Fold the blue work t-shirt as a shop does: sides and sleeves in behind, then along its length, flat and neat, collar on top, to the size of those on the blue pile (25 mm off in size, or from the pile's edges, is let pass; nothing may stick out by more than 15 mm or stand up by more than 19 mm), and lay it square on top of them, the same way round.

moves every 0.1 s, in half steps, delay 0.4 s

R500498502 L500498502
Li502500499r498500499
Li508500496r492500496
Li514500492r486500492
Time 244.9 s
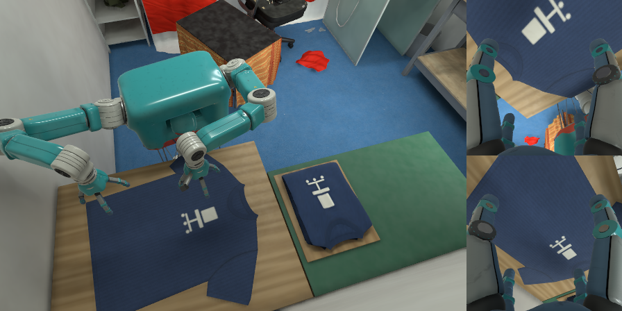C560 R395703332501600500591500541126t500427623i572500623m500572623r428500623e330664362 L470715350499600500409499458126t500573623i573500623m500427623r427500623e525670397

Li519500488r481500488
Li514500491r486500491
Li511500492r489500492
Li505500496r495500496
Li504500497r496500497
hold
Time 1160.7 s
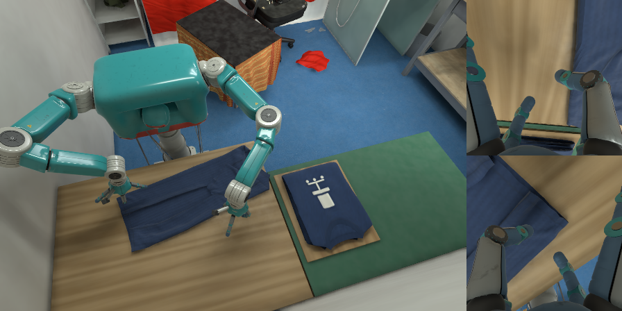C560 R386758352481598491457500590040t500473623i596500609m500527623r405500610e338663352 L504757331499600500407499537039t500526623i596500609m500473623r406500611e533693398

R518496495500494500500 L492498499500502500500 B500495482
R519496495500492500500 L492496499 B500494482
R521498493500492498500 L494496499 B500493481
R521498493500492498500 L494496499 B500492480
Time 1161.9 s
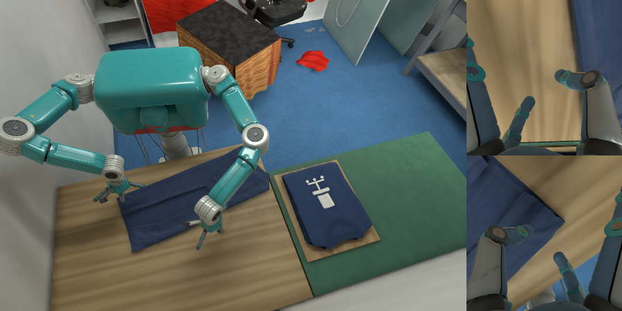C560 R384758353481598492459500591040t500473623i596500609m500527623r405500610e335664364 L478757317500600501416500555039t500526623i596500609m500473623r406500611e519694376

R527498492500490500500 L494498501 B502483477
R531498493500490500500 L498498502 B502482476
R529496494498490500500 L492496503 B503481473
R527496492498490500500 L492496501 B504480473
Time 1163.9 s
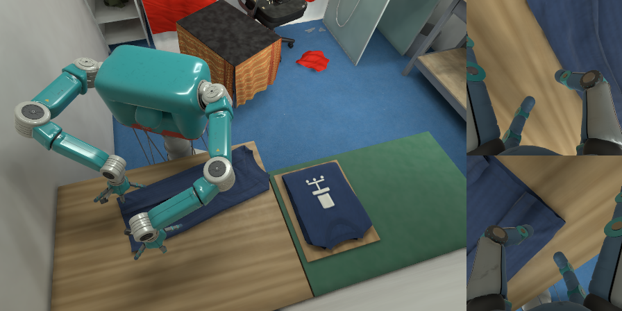C560 R385758353481598491458500591040t500473623i596500609m500527623r405500610e337670383 L431757303501600501438500579039t500526623i596500609m500473623r406500611e490694345

R514498498500496500500 B503466487
R516500496500494500500 L504498501500498500500 B503465489
R519498495500494500500 L509498503 B502464494
R522496497500494500500 L515498504500496502500 B502464495
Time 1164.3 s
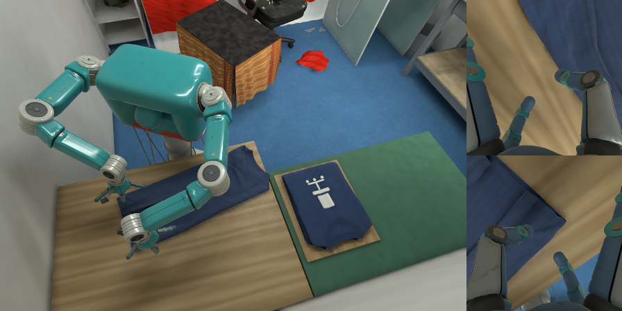C560 R385758353481598492459500591040t500473623i596500609m500527623r405500610e338671386 L423757303500600500443500582039t500526623i596500609m500473623r406500611e485694340

R516496500500494500500 B502464491
L496498501500500500500 B502463494
R506498499 L500498500 B501463495
R508496501498498500500 B501463495
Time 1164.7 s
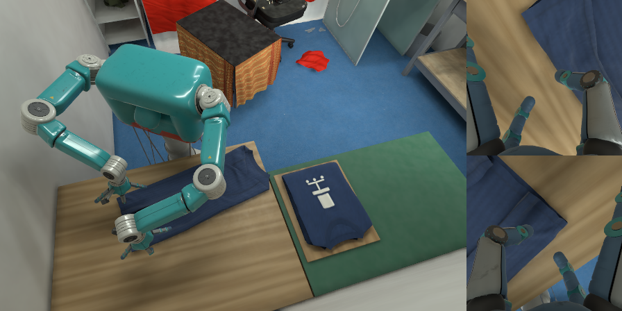C560 R386758352481598492457500590040t500473623i596500609m500527623r405500610e339672387 L420757302500600501444500583039t500526623i596500609m500473623r406500611e482694338

L505494503
hold
R502498500 L504498501500498500500
L509498503
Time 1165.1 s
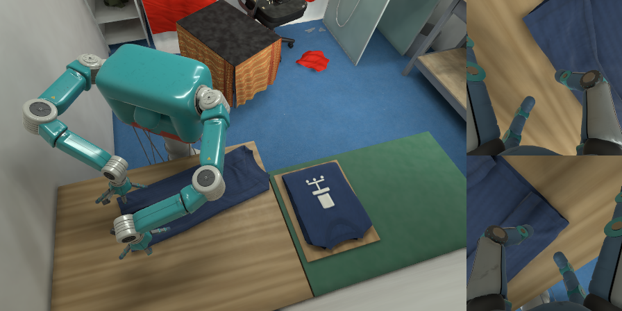C560 R387758352481598491456500590040t500473623i596500609m500527623r405500610e340673388 L418757302500600501445499584039t500526623i596500609m500473623r406500611e481694336

R504498499500498500500
hold
hold
hold
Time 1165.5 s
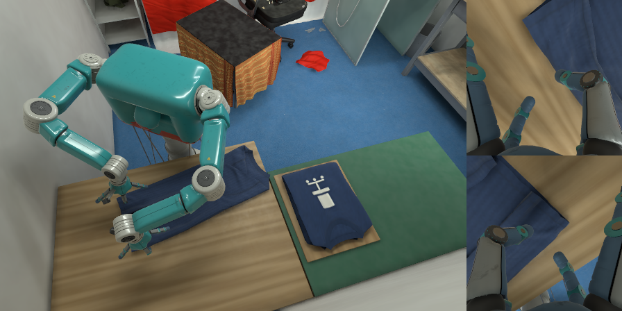C560 R387758352481598491457500590040t500473623i596500609m500527623r405500610e340673388 L418757302500600501445499583039t500526623i596500609m500473623r406500611e481694336

Rr499500499 Lt500499500m500501500r498500498 B500500500
R498498502t500503499m500496499 L496498503t500497499m500504499
R492500503500500498500t500511496i498500502m500484494r501500500 L491500505500502500500t500491497i498500502m500513496r500500499
R491506505501498496500t500504499i499500500m500494498r498500498 L488502502500502500500t500497499i499500500m500504499r497500498
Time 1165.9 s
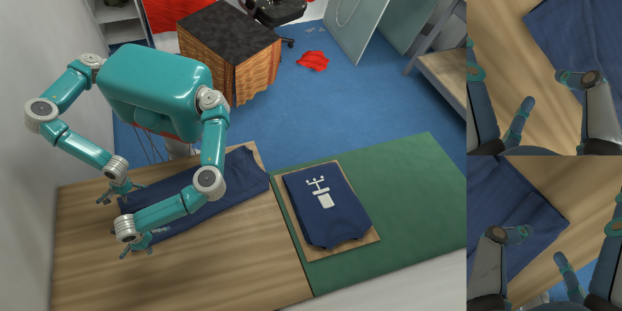C560 R387758352481598491456500590040t500473623i596500609m500527623r405500610e340673388 L418757302500600501445499583039t500526623i596500609m500473623r406500611e481694336

R486510504503500495500t500511496i498500502m500485494r500500499 L480506503500504500500t500502501i500500499m500498501r498500498
R483514507505500493500t500495502i501500499m500507503r497500497 L475510506498504500500t500504502r498500498
R479516509505500491500i503500497 L471514508498506500500i503500497r497500497
R479518509505500491500t500493503i503500497r497500497 L471518506500508500500r498500498
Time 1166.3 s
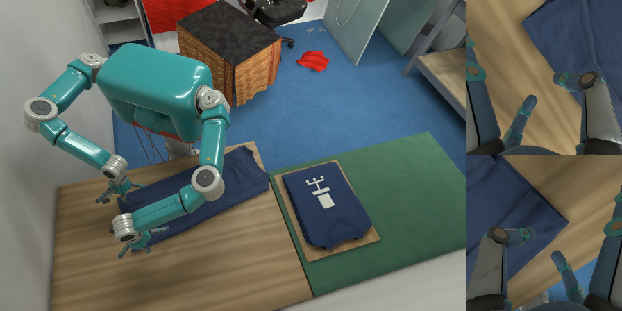C560 R386758352482598491456501590026t500479621i596500609m500519620r407500611e339673389 L417758303500600501446499584027t500521621i595500609m500480621r408500612e480694336

R481520509505500491500 L473520506500508500500i503500497r495500496
R485520506505500491500i503500497 L475520506498506500500
R487520506505500491500 L479520505498506500500
R488522504503500491500 L482522505500506500500
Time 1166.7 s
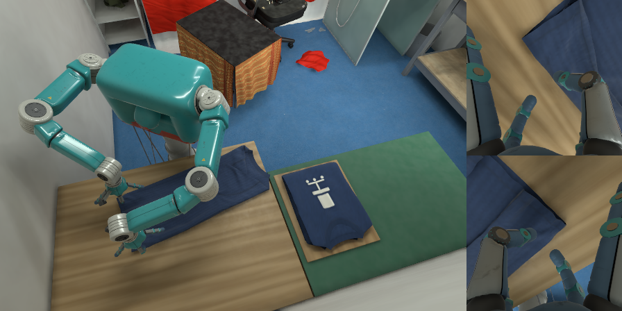C560 R382762353488599494456500590031t500477622i594500610m500521622r408500612e334675390 L411761304500600500449500586034t500524623i593500611m500476623r408500612e475696336

R492524503503500493500 L486524504500506500500
R496524501503500495500 L490526503i505500495
R498524502501500496500 L494526503
R498522502501500496500 L496526503
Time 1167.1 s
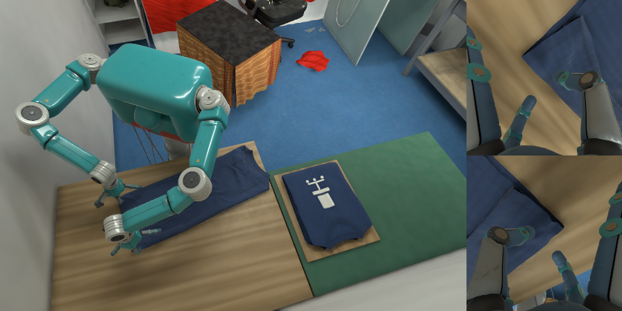C560 R379767354495600498455500589035t500475623i594500611m500524623r409500613e328680390 L406766304500600500453500589035t500524623i592500612m500476623r405500609e469699337

R498518502 L498522502i503500497
R500512500500500498500 L500514500i503500497
R500506502 L500508502
L500502502
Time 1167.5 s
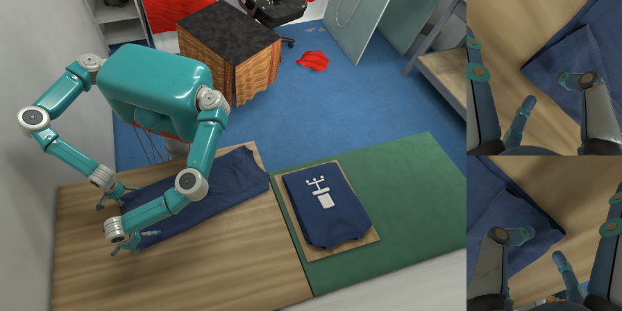C560 R378773354498600499455500589035t500475623i594500611m500524623r409500613e326684391 L404773305500600500455500589035t500524623i593500611m500476623r404500609e466702339

hold
hold
hold
R500498500502500500500 L496494501
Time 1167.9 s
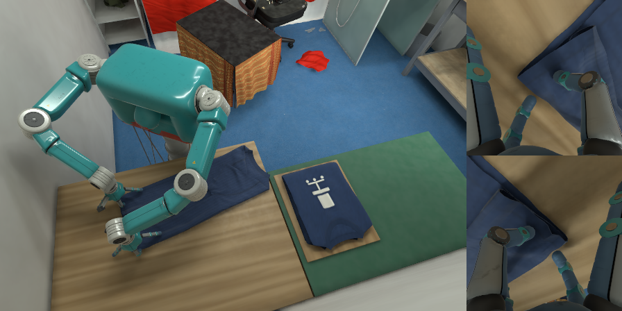C560 R378776354500600500455500589035t500475623i594500611m500524623r409500613e326687391 L403776305500600500455500589035t500524623i593500612m500476623r404500609e465705339

R500498498 L492492499
R500498500 L488492500
R500498502 L486496500
R500500502 L486498500
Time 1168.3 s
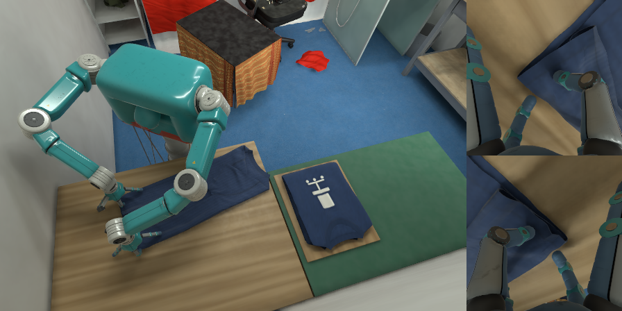C560 R378776354500600500455500590035t500475623i594500611m500524623r409500613e326687391 L403776305500600500455500589035t500524623i593500612m500476623r404500609e464705339

L490500500
R500500502 L494504501
R500502502 L498506502
R500504502 L500506502
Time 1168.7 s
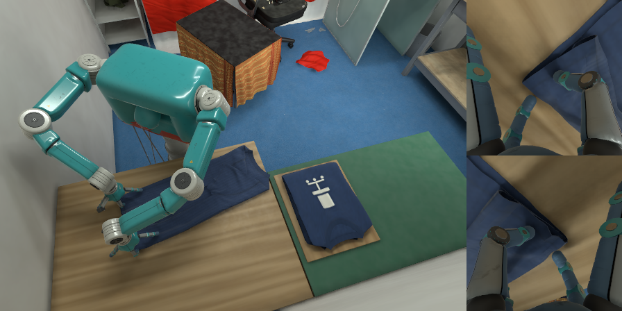C560 R378776354500600501455499589035t500475623i594500611m500524623r409500613e326688391 L401776304500600500455500589035t500524623i593500612m500476623r404500609e462705340

R500504502 L500504502
hold
hold
hold
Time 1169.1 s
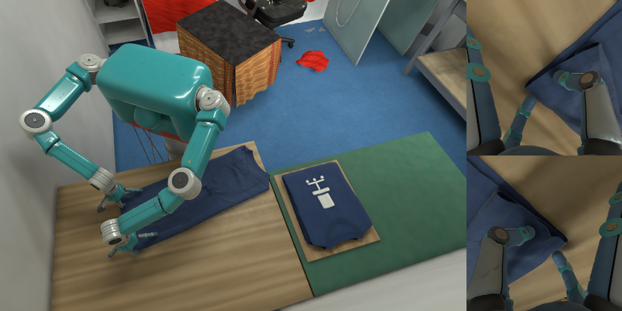C560 R378777354500600501455499590035t500475623i594500611m500524623r409500613e326688391 L399777304500600500455500589035t500524623i593500612m500476623r404500609e459706341

R502498500 L502500502
R502502500498500498500 L502504500498500502500
R502504502 L502506500
R500504502 L502504502500500500500
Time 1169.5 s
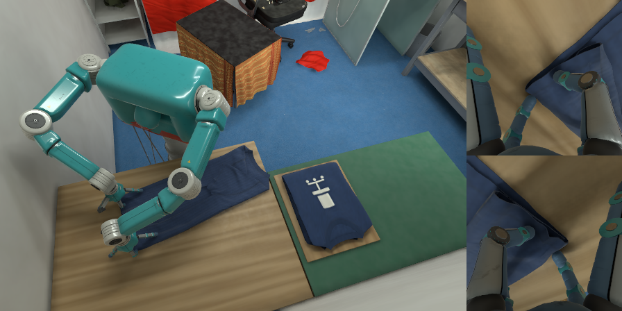C560 R378778354500600501455499590035t500475623i594500611m500524623r409500613e326689391 L399778304500600500455500589035t500524623i593500612m500476623r404500609e459706341

hold
hold
Rt500498501
R501502504 Lt500501500
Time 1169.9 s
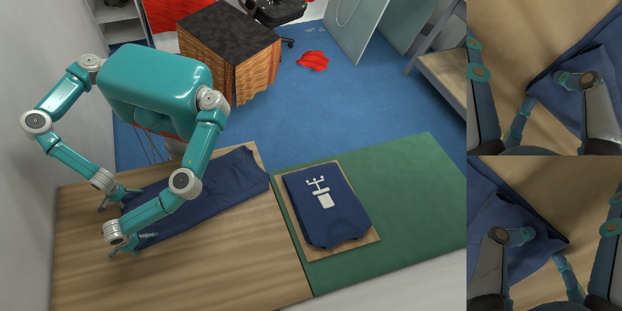C560 R378779354501600499455501590034t500476623i594500611m500524623r409500613e326689391 L400779304499600500455500589035t500524623i593500612m500476623r404500609e460707341

hold
hold
Rt500500501i502500498m500499500r495500495 Lt500500501m500501500
R500502502502500502500t500504501m500496501 Lt500496500m500505500
R500502500 L503502504500500498500
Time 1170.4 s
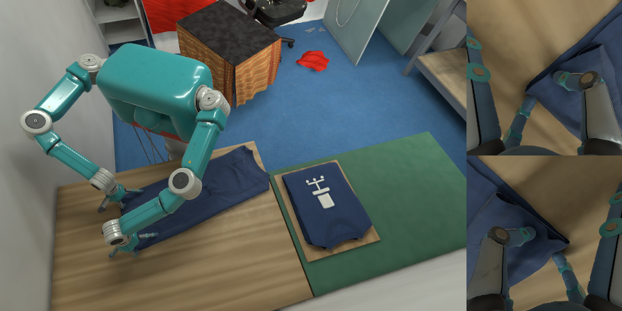C560 R378779354501600499455501590034t500476623i594500611m500524623r409500613e325689391 L400779304499600500455500589035t500524623i593500612m500476623r404500609e460707341

R502502500503500504500t500505500m500495500 L503502504t500496500m500505500
Rt500506500i503500497m500494500 L501502504t500496501m500505500
R500504500m500494500 Lm500505500
R500502500502500500500t500505500m500494500 L501502504t500496501m500505500
R500502500t500505500m500494499 L501502504t500495500m500506500
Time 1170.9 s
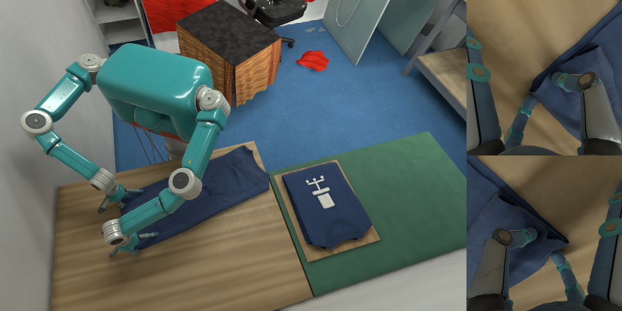C560 R378778353500600499455501590028t500479623i593500611m500521624r408500612e326689391 L400779305500600500455500589028t500521623i593500612m500479623r404500609e459707341

R500502500t500505500m500493499 Lt500495500m500506500
R500502500t500505500 L502502502t500495500m500506500
R500504500t500505500m500495500 L501502504t500495500m500507499
R502502500t500505500m500495500 Lt500500499m500507499
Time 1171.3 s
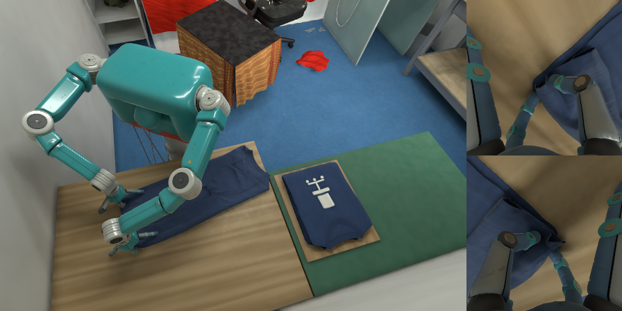C560 R378778353500600500455500589017t500485623i593500611m500515624r408500612e327689390 L399779306500600500455499589019t500517623i593500612m500484624r404500609e459707341

R500502500t500500499m500494500 L502502502t500501500m500508499
R500504500t500499500m500493499 L501502504m500508499
R502502500m500490501 Lt500501500m500509501
Rt500510495i503500498m500485490r497500497 Lm500510500
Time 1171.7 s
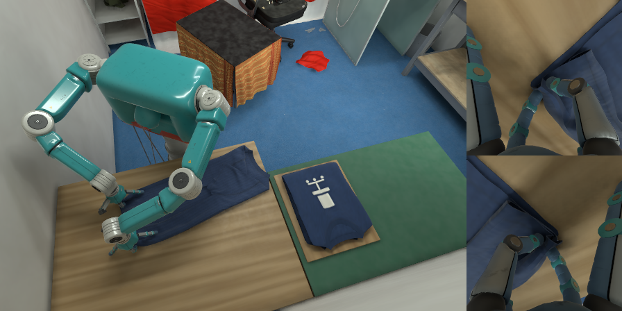C560 R379778352500600500455500590006t500491624i593500611m500511624r408500612e327690390 L399779306500600500455500589009t500512623i593500612m500489624r404500609e460707341

R500504500t500523485i501500500m500468472r499500499 Lt500491496i503500497m500519491
Rt500532474i497500502m500461451r502500501 Lt500478487i501500499m500531471r502500502
R500502500t500531474i494500505m500459451r504500503 Lt500469476i498500502m500538451r505500504
Rt500529475i494500505m500458452r504500503 L501502504t500469475i496500503m500538449r507500506
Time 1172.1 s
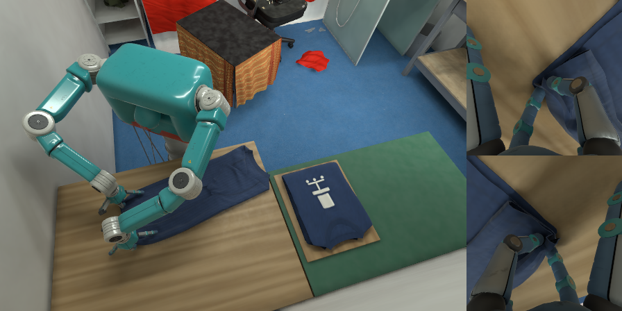C560 R379778352500600500455500590003t500489624i593500611m500506627r408500612e328690390 L399778306500600500455500589007t500514623i593500612m500494627r404500609e460707341

Ri496500503r502500502 Li496500503m500539451
L500500502t500472478i496500503r505500504
Li495500503m500540452r505500503
Ri498500501r501500500 Li496500502r504500503
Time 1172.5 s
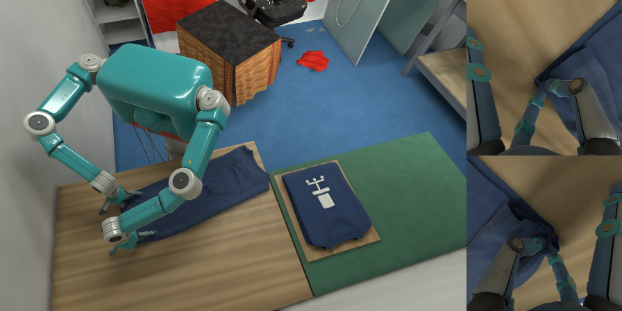C560 R379778352500600500455500590000t500495621i589500615m500507625r413500616e328690390 L399779306500600500455500589000t500510621i591500613m500497624r407500612e460707341

R500498502r502500501 L500496502500500498500
R500492502r503500502 L502492502i496500502r504500502
R500484502502500498500i498500501r505500503 L503482504498500498500i494500503r501500501
R502474502501500496500i496500502r504500502 L505474505497500496500r501500500
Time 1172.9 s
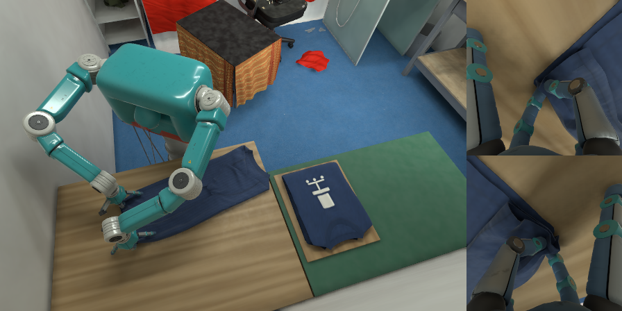C560 R379778352500600500455499590000t500495621i586500617m500507625r414500617e328690390 L399779307500600500455500589000t500509621i585500617m500496624r414500617e460707341

R505468503501498494500r501500501 L505468505499500494500i495500503r502500501
R507466503503500493500i496500502r501500500 L507464507499500494500i496500502r502500501
R507466503503500493500i496500502 L509464507497500496500r504500502
R509466505503500495500r500500499 L513466506495500497500i499500500
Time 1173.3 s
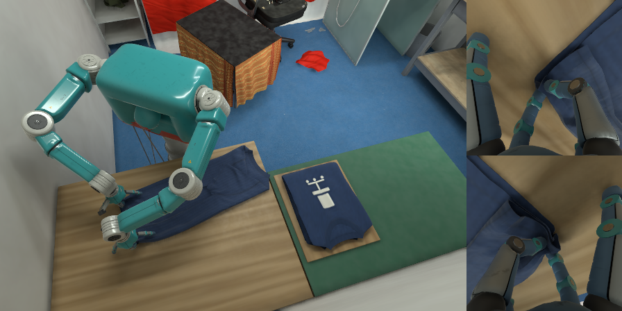C560 R379776352501600501455499590000t500495621i583500618m500507625r418500619e328689390 L399776307502600499455502589000t500509621i580500620m500496624r416500618e460706341

R511466506505500495500i497500501r502500501 L513466508493500497500i499500500
R513468506505500493500r504500502 L514468510493500497500r503500501
R513468506503500493500i498500501 L516468510493500495500r503500501
R515470508503500495500 L518468509493500495500r503500501
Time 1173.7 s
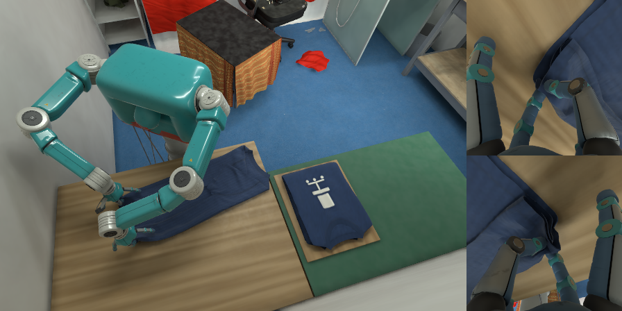C560 R381769352506600504455499589000t500495621i578500621m500507625r420500620e325685391 L401769308506600497456505589000t500509621i575500622m500496624r420500620e463700339

R515472508503500495500 L518472509r502500501
R515476508503500495500 L517476508496500499500
R509482507503500495500 L513482506
R507488505 L507488505498500498500
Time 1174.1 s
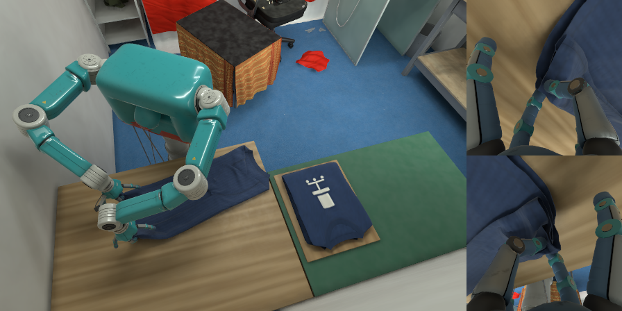C560 R383763353510599506455499589000t500495621i576500622m500507625r424500622e324684391 L404763309508599492456511589000t500509621i575500622m500496624r423500621e466696338

Lt500473478
L502496502
hold
hold
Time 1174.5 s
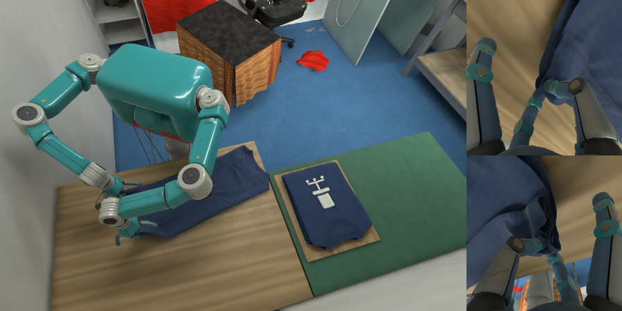C560 R386759355513599509455498589000t500495621i575500622m500507625r424500622e324682392 L407759311509599489456514589000t500509621i575500622m500496624r424500622e470692337

hold
hold
hold
hold
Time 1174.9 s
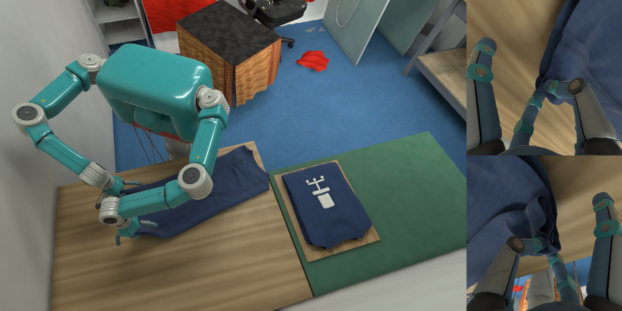C560 R386759355513599509455498589000t500495621i575500622m500507625r424500622e324682392 L407758311510599489456514589000t500509621i575500622m500496624r425500622e470692337

R503494504 L502494502
R505490505 L505490503498500500500
R507484507502500498500 L509484505496500501500
R512480510 L513480506496500501500
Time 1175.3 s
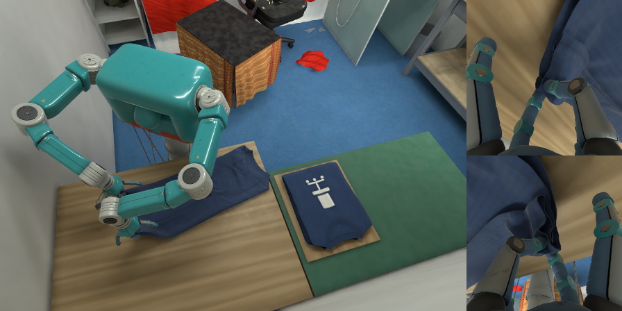C560 R386759355513599509455498589000t500495621i575500622m500507625r424500622e324682392 L407758311510599489456514589000t500509621i575500622m500496624r425500622e470692337

R516474514503500495500 L519474507496502499500
R521468517505500495500 L524468509494502499500
R523462519505500495500 L530462512492500499500
R530460522505502493500 L534458513490500500500
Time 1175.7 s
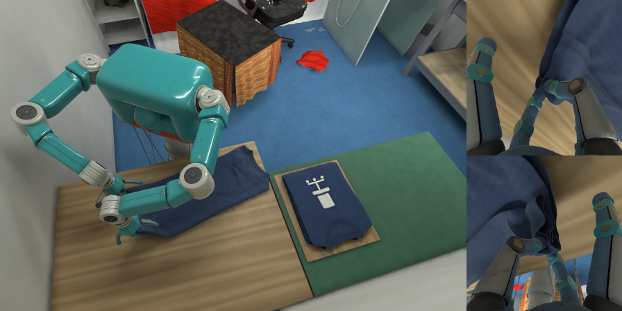C560 R387757356514599510455498589000t500495621i575500622m500507625r424500622e324681392 L409756311510599487456516588000t500509621i575500622m500496624r425500622e472691337

R532460524505502491500 L537460515490500500500
R534462523505500493500 L535460515492500499500
R536462523505500493500 L537462517492500499500
R536464523505500493500 L539464518490500500500
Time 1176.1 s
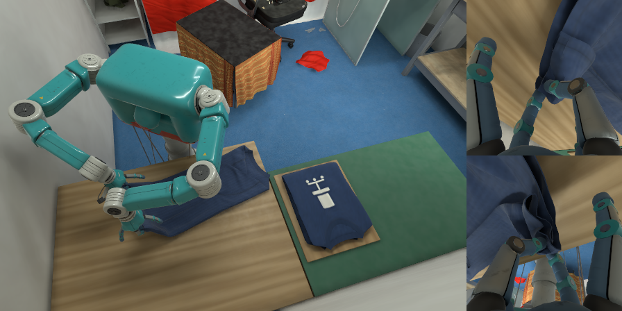C560 R393749360519597513455496589000t500495621i575500622m500507625r424500622e325678392 L415748313510598481457522588000t500509621i575500622m500496624r425500622e480685336

R538466523505500493500 L539466518492500501500
R537470521505500495500 L539468518494500501500
R539470520503500495500 L539470520496500499500
R542470522503500495500 L541472520496500499500
